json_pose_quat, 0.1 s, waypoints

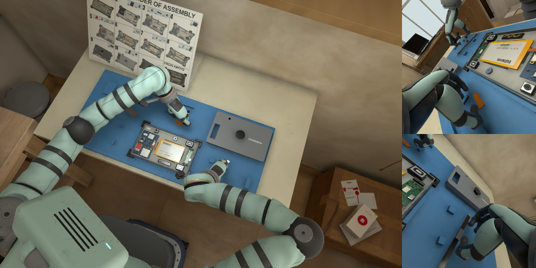R 445 -203 31, 2 -9 -100, 94 -33 5, 14, tips 14 21 91, 15 59 92, 6 36 62. L 583 -5 24, 0 0 -100, 25 97 0, 20, tips 13 -17 91, 14 -62 92, 5 -37 62. Base. Camera 197 -206 996, 35 10 -93, 36 -93 3
{"right": {"position": [0.445, -0.203, 0.031], "rotation": [0.043, 0.816, 0.577, -0.018], "gripper": 0.014, "thumb": [0.014, 0.021, 0.091], "index": [0.015, 0.059, 0.092], "middle": [0.006, 0.036, 0.062]}, "left": {"position": [0.583, -0.005, 0.024], "rotation": [0.000, -0.125, -0.992, -0.001], "gripper": 0.020, "thumb": [0.013, -0.017, 0.091], "index": [0.014, -0.062, 0.092], "middle": [0.005, -0.037, 0.062]}, "base": [0.000, 0.000, 0.000]}

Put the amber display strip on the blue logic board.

{"right": {"rotation": [0.040, 0.814, 0.580, -0.012], "gripper": 0.015, "thumb": [0.014, 0.020, 0.091], "middle": [0.006, 0.037, 0.061]}, "left": {"position": [0.583, -0.006, 0.022], "gripper": 0.021, "thumb": [0.014, -0.016, 0.092], "middle": [0.005, -0.037, 0.061]}, "base": [-0.001, 0.000, 0.000]}
